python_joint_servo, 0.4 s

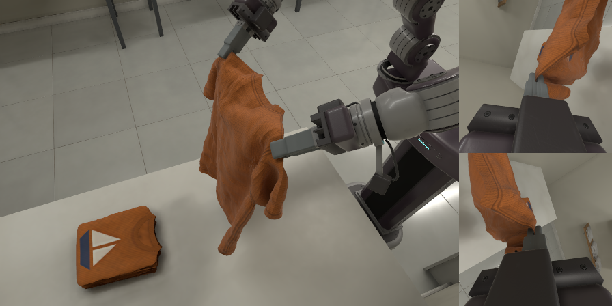R joints 5 27 2 71 -137 -37 60, 672 -151 1339, 75 35 -56, 64 -16 75, 2. L joints 1 33 -12 79 -140 -34 65, 671 121 1338, 75 -34 -56, -64 -17 -75, 3. Torso joints 783. Base. Camera 847 363 1732, -19 -55 -82, -94 33 0
right.servo_j([0.088, 0.466, 0.030, 1.234, -2.393, -0.646, 1.050])
right.gripper.move(0.002)
left.servo_j([0.019, 0.571, -0.204, 1.383, -2.442, -0.586, 1.129])
left.gripper.move(0.003)
torso.move(0.783)
base.move(0.000, 0.000, 0.000)

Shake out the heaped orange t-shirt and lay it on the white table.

right.servo_j([0.086, 0.521, 0.173, 1.272, -2.105, -0.498, 0.712])
right.gripper.move(0.000)
left.servo_j([0.020, 0.638, -0.090, 1.451, -2.089, -0.426, 0.730])
left.gripper.move(0.002)
